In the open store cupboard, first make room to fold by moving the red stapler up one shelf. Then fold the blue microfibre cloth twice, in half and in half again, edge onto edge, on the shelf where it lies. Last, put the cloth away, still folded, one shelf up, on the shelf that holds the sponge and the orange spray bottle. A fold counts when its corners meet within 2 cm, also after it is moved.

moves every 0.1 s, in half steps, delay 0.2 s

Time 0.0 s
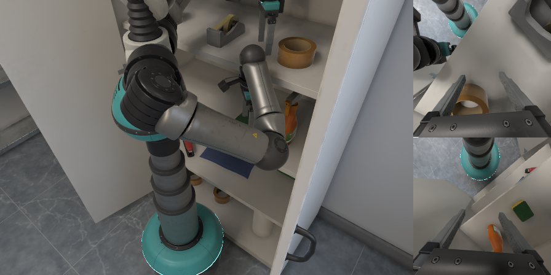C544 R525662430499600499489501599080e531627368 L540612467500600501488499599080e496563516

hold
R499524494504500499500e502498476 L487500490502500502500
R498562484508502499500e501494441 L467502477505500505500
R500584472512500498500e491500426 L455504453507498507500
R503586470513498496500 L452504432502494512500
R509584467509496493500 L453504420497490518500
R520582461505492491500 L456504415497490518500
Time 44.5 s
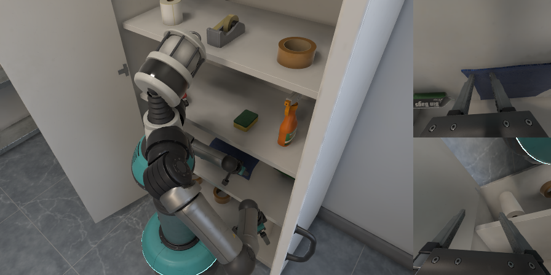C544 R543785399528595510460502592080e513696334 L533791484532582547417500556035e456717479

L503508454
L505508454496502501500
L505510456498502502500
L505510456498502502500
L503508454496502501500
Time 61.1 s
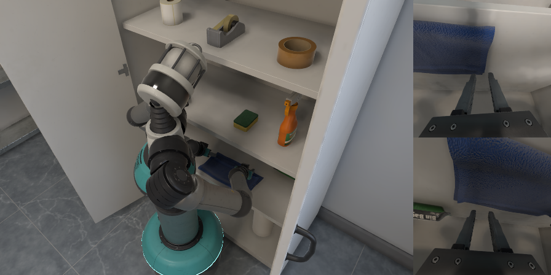C544 R540785483533567567410500544029e519708385 L494783512536577553415504552028e416702495

R524502463496510501500 L502500502504508503500
R523504467495510503500 L502502502504508501500
R515502480 L500502502504506501500
hold
hold
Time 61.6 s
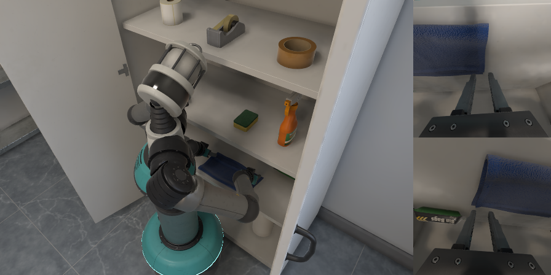C544 R546784474536570561414500551029e523706379 L494784513539576553419500559028e417701496

R500500500
R500502500 L500502500
R502510502 L502510502
R503518505 L503518505
R506520503 L503520505
R504518503 L502518502
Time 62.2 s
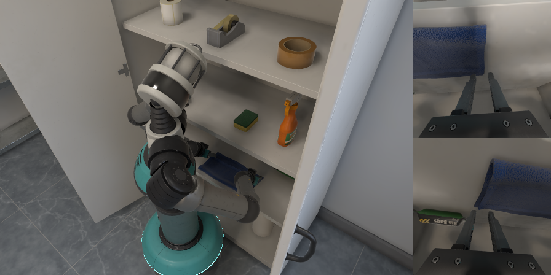C544 R547786474536570561414500551029e521707381 L495786514539575553419500559028e417702496

R502518502 L500518500
R500516500 L500516500
R498510500 L500510500
hold
hold
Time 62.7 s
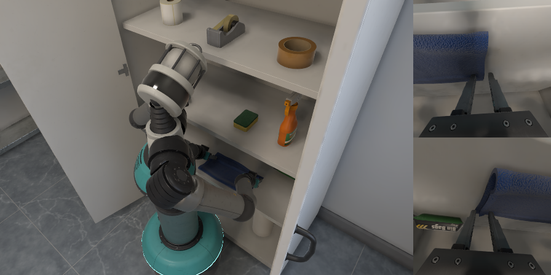C544 R547790474536570561414500551029e519709383 L495790514539575553419500559028e418705494

hold
R502498500 L498500500e503496509
R502496500500500500490 L500496500500500502491
R500496502 L502498498
R495498503500500500483 L503498496500500500487
R495500503 L503500496
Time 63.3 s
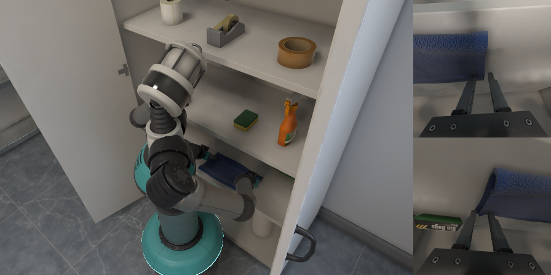C544 R547790474536570561414499551023e519709383 L495789514539576553419500559019e419704495

R495500503500500500495 L505500497500500500495
R495500503500500500495 L505500497500500500495
R495500503 L505500497
R497500504
hold
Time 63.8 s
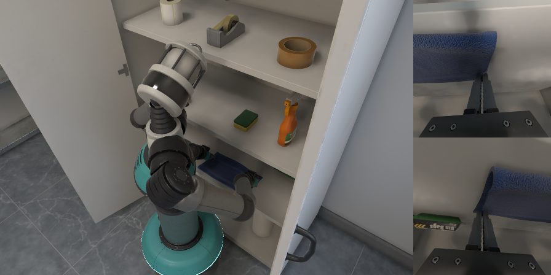C544 R546790475536570561414499551003e519709383 L496789513539575553419500559003e419705494

hold
R500498500 L500500500
R498488498500500498500 L498490500
R499478496502500498500 L498478498502500498500
R498474498504500499500 L498472498505500497500
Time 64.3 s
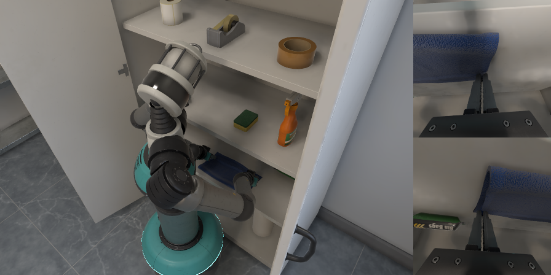C544 R545788475537570562414500551003e519709382 L496788512539575553419500559003e419705495

R498474498505500497500e510492485 L498474498505498497500
R498484500e507494491 L498484498
hold
R500500500 L500500502
hold
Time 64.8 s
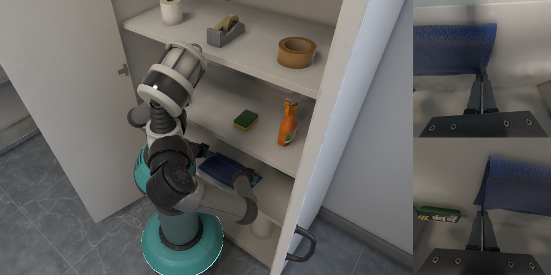C544 R545784475538568563414500551003e521708379 L496783512540573555419500559003e417703494

hold
R499478496504500499500 L498478498502500498500
R495456493507500497500 L498456498507500495500
R495450493509500495500 L498450498509500493500e483480504
R495452495509500493500 L498452500509500495500
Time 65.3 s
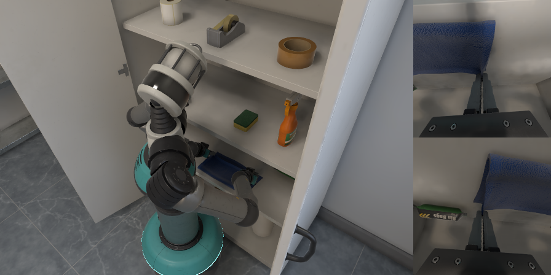C544 R545779474539566565414499551003e522707376 L496778512541571557419500559003e415701494

R495458495507500495500 L501456504507500495500
R496466499507500497500 L506464511507500495500
R501478504 L512478516507500497500
R505494507502500498500 L513492518
R508510513500500500500e501498518 L515512520
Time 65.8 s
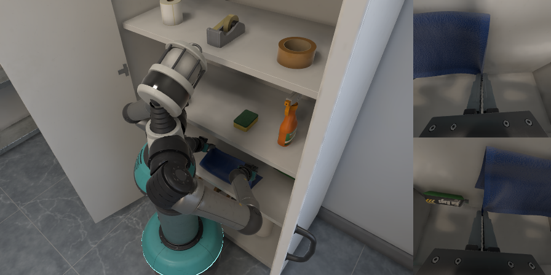C544 R544769473541560569414500552003e523706370 L497768513544566561419500559003e413698495

R512526516498500502500 L515528519498500500500
R514534516496500501500 L514534516496500501500
R510536514496500501500 L510534514495500503500
R508534511495500503500 L509536509495500503500
R507534509495500503500 L507536509493500503500e521510509
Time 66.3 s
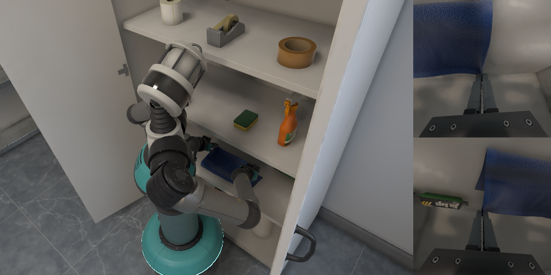C544 R547775477541561568414500551003e522707377 L501775518543567560419500559003e417701497

R507536507495500503500 L505538507493500505500
R505538507493500503500 L505536507493502505500
R505538507493500503500 L505536505493502505500
R505534507495500503500 L505534505495500503500
R504520503 L504522503
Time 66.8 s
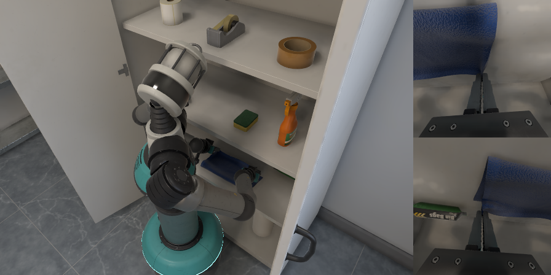C544 R548785480538566565414500551003e518708385 L502785521541572556419500559003e422704498

R500506500498502502500
hold
R500498500500500500500
hold
hold
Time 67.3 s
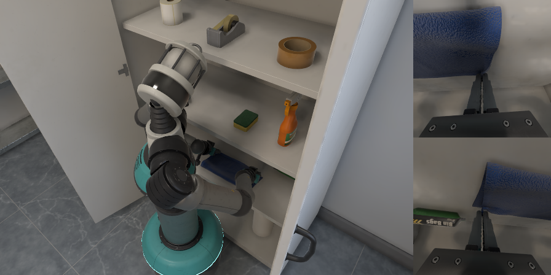C544 R549788480538567563414500552003e517709387 L503788521540573555419500559003e423706497

hold
R503500496 L504500499
R505502493500500500523 L509500497498500502523
L507500497
R503500496 L504500501500500500500
hold
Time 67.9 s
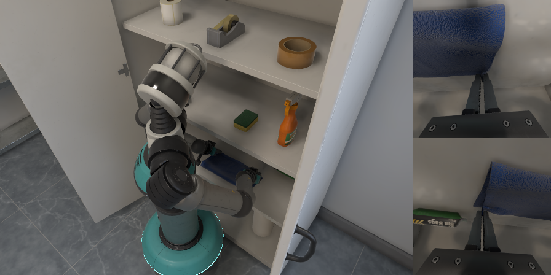C544 R549788479538567563414500552017e518709386 L504787521540574555419500559019e424706498

R500500500 L500500500
hold
R500498500 L500498500
R498484498 L498484498
R497470495e523484481 L497468495502500498500
R497466493502500498500e524482477 L495464493
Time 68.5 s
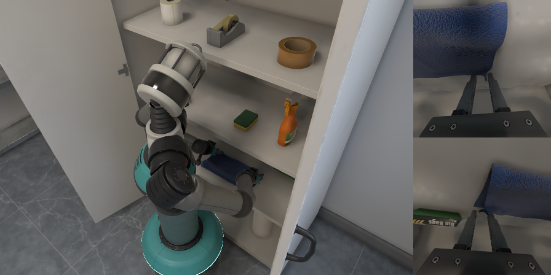C544 R549787479538567563414500552026e519708385 L504787521540573555419500559026e424706498

R496468489e520486475 L495468491
R493472481500500500500 L493474483
R491478476498500502500 L491480476500500502500e491490503
R494488485 L494488483
hold
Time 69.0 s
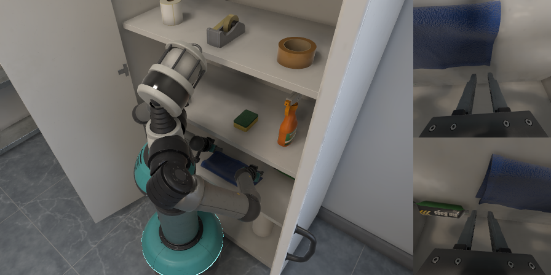C544 R548779475538567564414500552026e524704378 L502778517540573555419500559026e420702499

hold
hold
R508514515500500500503 L498514516498500500503
R516528531 L496528530498498500500
R517532537500498500500 L495532532498498502500
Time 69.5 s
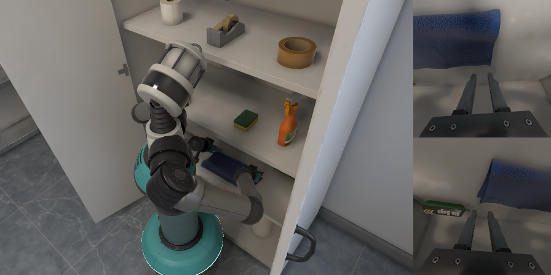C544 R548779475538567563414500552026e524704379 L502779517540573555419500559027e421702499

R516532531 L498530526
R511532520 L501530518
R505532509 L503532509
R503528505 L502526502
R502522502 L500520500
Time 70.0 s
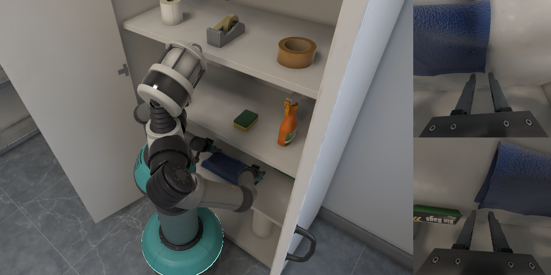C544 R552788482538567564414500551029e517707391 L501787523539574555419500558029e423704499

R500512500 L500510500
L500504500
hold
hold
R500504498503500505500 L498500500
R500508500507500509491 L498496500500500500490
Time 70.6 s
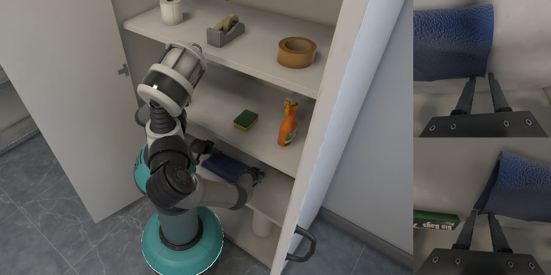C544 R552791483538567564414500551029e514709394 L502790523539574555419500558029e424706498

R498506502 L500498498
R496504501500500502482 L504500499500498502481
R498506502 L505500497
R498506502498502500494 L505500497500500500495
R493506503498502500495 L505502497
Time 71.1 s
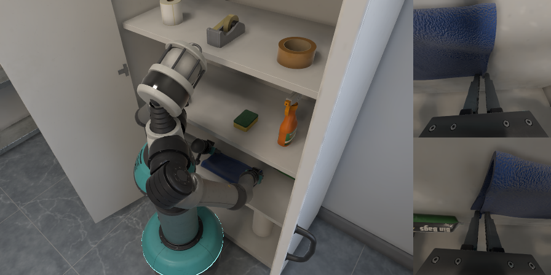C544 R551791484534566566414494551011e514709394 L502789523539574555418500558009e424706498

R496506501 L505502497
R496506501 Le505500507
hold
hold
R498502498 L500498500
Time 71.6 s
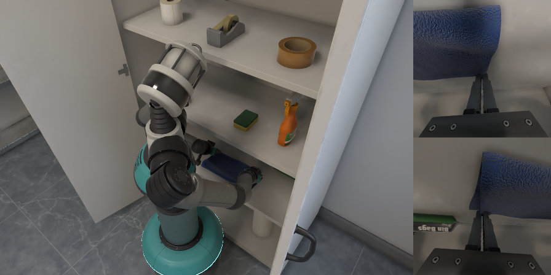C544 R550791484535566566414495551003e513709394 L503789522539574555418500558003e425706498

R496488497498500498500 L498488498500500500500
R497472495499500494500 L498476498502500498500
R496460497501500492500 L498468498505500497500
R498460498501500492500e524488473 L498468498505500497500
R498476498e516488486 L498482498
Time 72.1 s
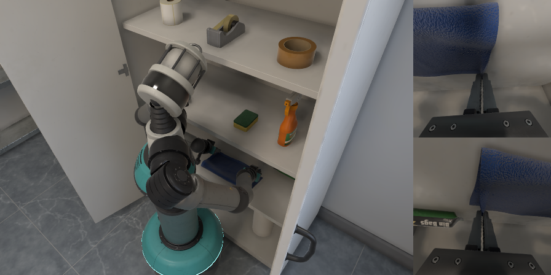C544 R549786484538565566414498551003e516709389 L503784522540572556418500558003e423705498

R500492498e505496495 L500494500
hold
hold
R491480493502498498500 L493480493502500498500
R484460483 L485460481505500497500
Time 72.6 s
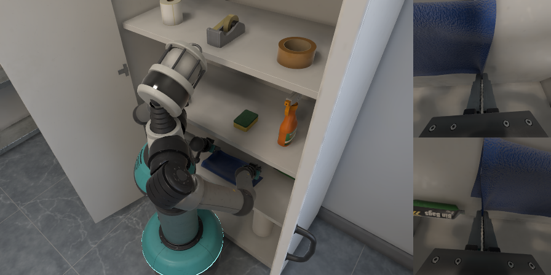C544 R549783483539564566414499551003e518707387 L502782521540572557418500558003e422704499

R482454475502500498500 L480452475505500497500
R478456472502500498500 L476456472504500499500e474478496
R471460463500502498500 L473460466
R468464459498502500500 L468464461502498498500
R464470454495504503500e514486458 L464468456502498500500
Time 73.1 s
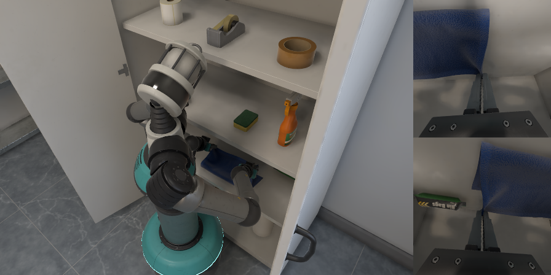C544 R543771476540563567414500551003e523706374 L496771514542569559419500558003e414698497

R463476452493506507500 L464476454502498502500
R461482450491508509500 L466484456504498503500
R461486448488510510500 L466488456504498503500e478498470
R459490447488512512500 L466490454501498504500e480496473
R459492447486512512500 L466492454501498504500e481498467
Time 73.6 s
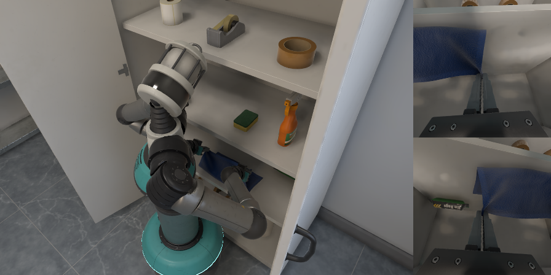C544 R533765462540570559418498557003e526703364 L487764501540568561418497557003e406695489

R461492448486512512500 L468494457504498503500e481498467
R470492457491510509500 L475496466e486496474
R495498493498500500500 L499498496
R522506528505488493500 L520500525498502498500
R534508542510484489500 L532504539497502495500
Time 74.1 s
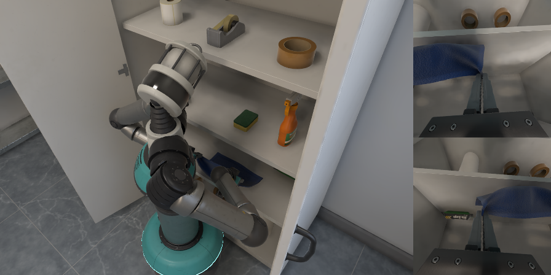C544 R525762451538578550422498563003e526703359 L480763493538568563417494555003e403695483

R534506544512486490500 L534504540497502493500
R534508544512488490500 L534506542499502494500
R536510542512490490500e503500521 L534508540
R534512540511494492500e499504522 L534510540500502498500
R534514540511496494500 L534516540
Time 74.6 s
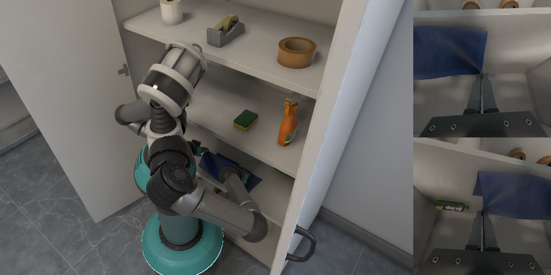C544 R535765463539568562415500553003e526702363 L490764504542567561418499557003e408696490

R529520535509498495500 L531520535
R526524528505498497500 L526526528498502500500
R521530523 L521532523e524512516
R519536521 L517536521498500502500
R516538517 L516538517496500501500
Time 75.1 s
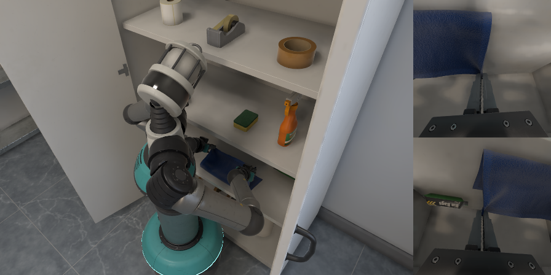C544 R543771472540563567414500551003e524706370 L498771513543567560419500558003e414700495

R512538514498500502500 L512540514495500503500
R509538509495500503500 L509540509495500503500
R507540509495500503500 L507542507495500503500
R507542507495502503500 L505542507495500505500
R507538507495502503500 L507538507493500503500
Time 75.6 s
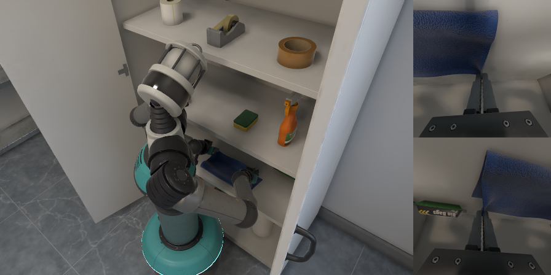C544 R546782476538565566414500551003e520709378 L501782517541570558418500558003e420705495

R503524505496500501500 L504524503496500501500
L500508500
hold
hold
hold
R497478495502500498500e513492484 L495478495502500498500e493488509
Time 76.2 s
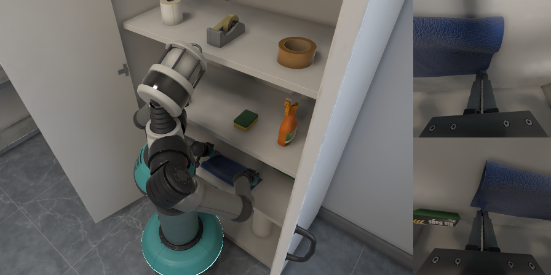C544 R546788477538567564414500551003e517710383 L502787518540573556418500558003e422707495

R492458489505500497500e521488467 L490456488505500497500
R488452486505500497500 L486450484507500497500
R488452484 L486452484507500497500
R485454480 L481454479505498497500
R480454475498500500500 L478454474505498497500
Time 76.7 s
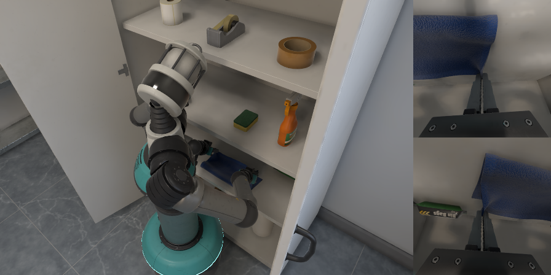C544 R544778474539565565414500551003e522707375 L499777514541570559418500558003e417702496

R474458470496498501500 L474456470
R473462466495498503500 L473460468502498498500e474480488
R471468463495500503500 L471468465502498498500e476484486
R469474463493502503500e514482474 L471474463
R468482459489502504500 L469480461502498500500
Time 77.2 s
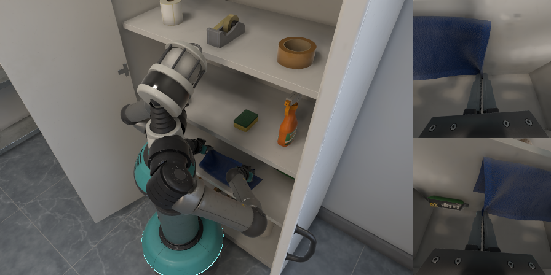C544 R537766465538567564414500551003e527702365 L492766506542567561418500557003e410697492

R468488459489502504500 L469486461
R469496461489502504500 L471492463500498500500
R471504465489502504500 L475496468500498502500
R473508468491502503500 L476502470499498504500
R476510470491502503500 L480504473
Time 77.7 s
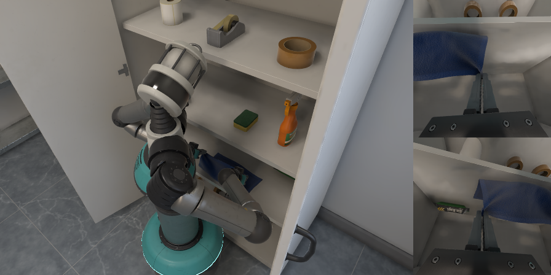C544 R529764455536575556415502552003e528700359 L484762495540567562417499555003e403695484

R487508482 L488502484500498502500
hold
hold
hold
hold
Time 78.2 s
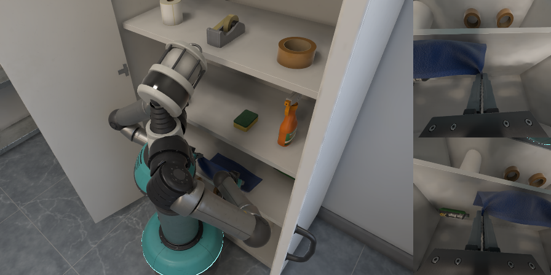C544 R525765450536577553415503553003e527701357 L481763491539568562416498554003e402695481

hold
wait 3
R512504514502500500500 L515504519500502498500
R526508526506502501500e504498515 L533506535498504498500e523506536
R532508531508502499500e502500516 L540508542498504498500e528508541
R530510529509500497500e498504514 L538510540500504498500e527510534
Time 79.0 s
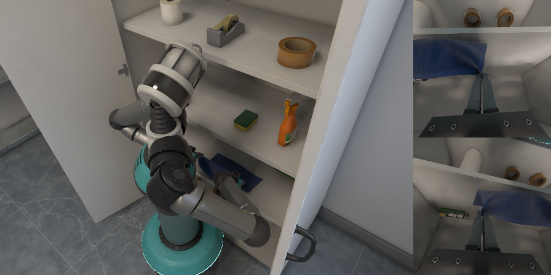C544 R527766452536577554415502553003e527700359 L483763494540568562417499555003e404696485

R530514531509500497500e496510516 L536514540500504498500
R531516533511500496500e491514517 L536516540500504498500
R530520531511500494500e489516519 L535520538
R528522530509500495500e489516521 L531524533500502500500
R526528528505500497500 L526528528
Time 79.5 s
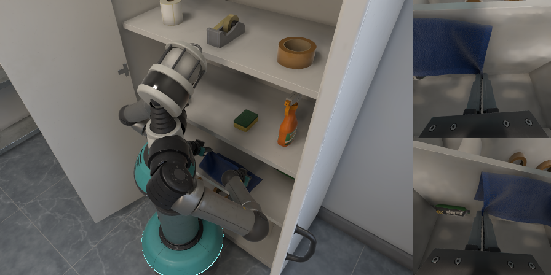C544 R537770462539569561416500554003e526703364 L495767507543567560419500558003e412699493

R526530528505500497500 L522532526500502502500
R523532524 L519536521498502502500
R519532519 L516538517495502503500
R514534514 L512540512495502503500
R510536512498500502500 L509544509493502503500
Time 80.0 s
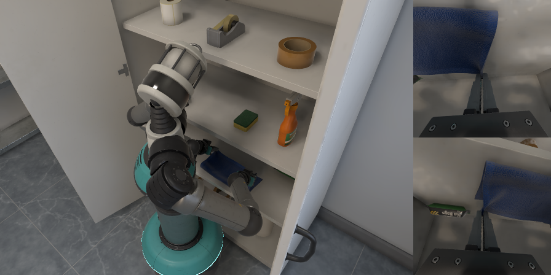C544 R543778469540567563416500554003e522707372 L501776513543568559420500559003e418703495

R510536512 L507544507493500505500
R508534511498500502500 L509540507493500505500
R505520505 L506524503
hold
hold
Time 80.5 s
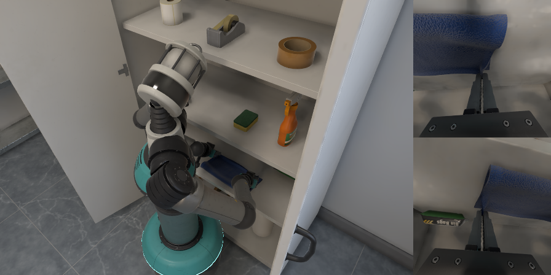C544 R546788472539568562416499554003e518710378 L503787516541573555420500560003e423707495

L500500500
L500500502
R500502500 L499500504
R500502500498500500522 L501502506500500500522e505496509
R500502500
R502500500500500500500 L500500502
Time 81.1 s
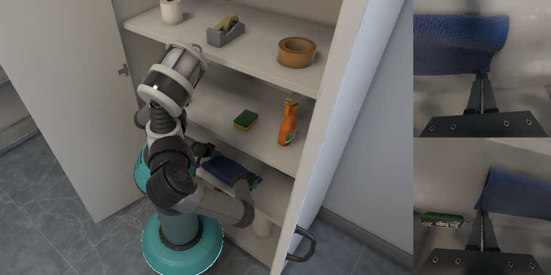C544 R546788472539568562416500554004e518710378 L503787516541573555420500560004e423707496

R500500500
hold
hold
R500498500 L500498500
R498482500 L500482500
R498466498502500498500e520484485 L498466498502500498500
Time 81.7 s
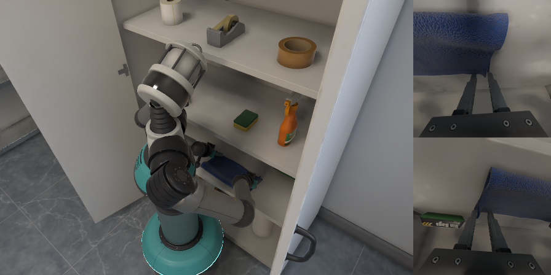C544 R546788472539568562416500554025e519710378 L503787517541573555420500560025e423706497

R495462491 L497462491
R494466485498500502500 L498466484500500502500
R491474480495500503500 L498472475495500503500
R489480476495500503500 L497480469495500503500
R493488483496500501500 L499490480498500502500
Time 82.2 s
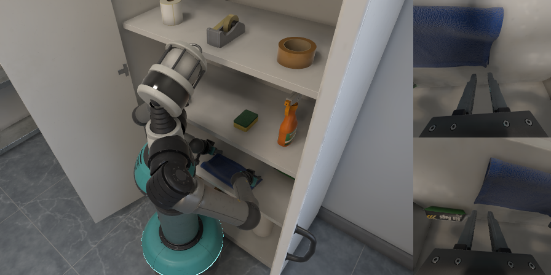C544 R545779470539569561416500554025e524705373 L503779514541573555420500560025e421703498

L501498492498500502500
hold
hold
R499494465497514504500 L516498472500500500519
R498488431495528507500 L533498444498502502500e526538478
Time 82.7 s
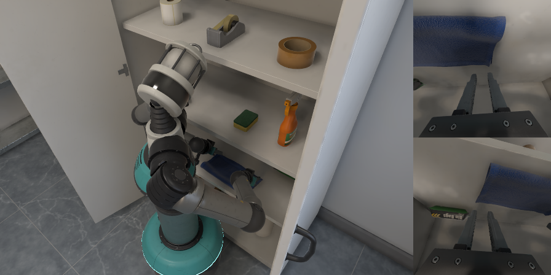C544 R543778467538571560416500554025e525704371 L502777510539575553420500560025e420703498

R498488417493534507500 L536498433497502504500e534544473
R496488419491534507500 L538500435497502504500
R496488417493532507500e493498454 L538500435497502504500
R496490417495532507500e493496454 L540502439497502506500
R496490419495534507500e490500456 L541504441497504504500
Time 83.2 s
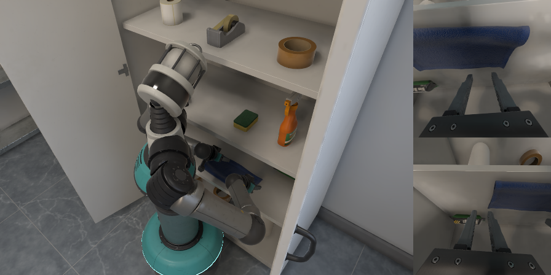C544 R543774448548576544433500574025e524705357 L511777495538577551421499561044e429715489

R496490419495534507500e486502457 L543506442499504504500
R496492419497534508500e485498455 L545508444499504504500
R496494420499534508500e485496455 L547508444499504504500
R496494420499532508500 L547508446499506504500
R496494419497532510500 L547508446499506504500
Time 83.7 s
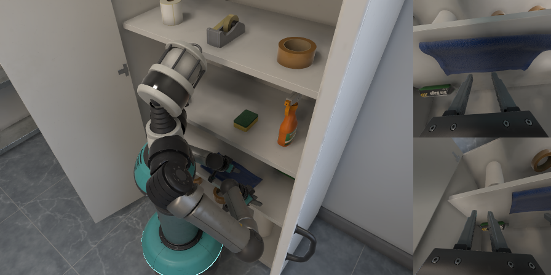C544 R542771425553581524460499592025e520704345 L523778479537579549423496564044e442725477

R496492419497534508500 L547510444499506504500
R493494424499532508500e484490461 L542508450499504504500
R497496455499520504500 L527504470
R500498486 L510502489
hold
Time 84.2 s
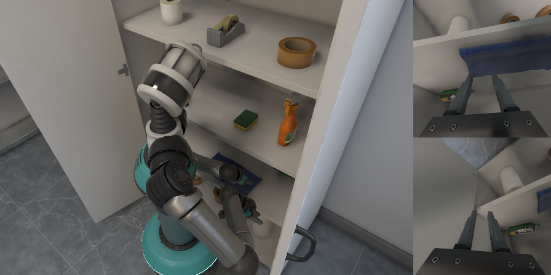C544 R540769404551586507489498599025e516702334 L535780465536581547426494567044e454729467

hold
hold
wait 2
L498500502
hold
hold
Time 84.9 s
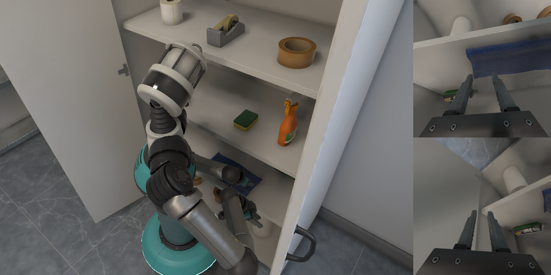C544 R540769403551586506490499599025e516702334 L536780464536581547426494567044e454729467

hold
L508512503
L517524507
L519528507
L517528507
